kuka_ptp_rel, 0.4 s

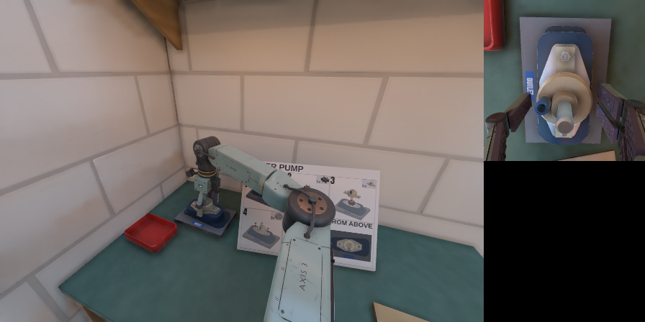R joints 31 99 -84 78 -81 92 -17, 823 111 70, 5 10 -99, 91 -42 0, 84. Torso joints 603. Base. Camera 248 -3 543, 90 -3 -44, -4 -100 0

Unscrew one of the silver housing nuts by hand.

PTP_REL {A1 -1.36, A2 4.01, A3 2.66, A4 -3.81, A5 2.89, A6 4.06, A7 -1.18}
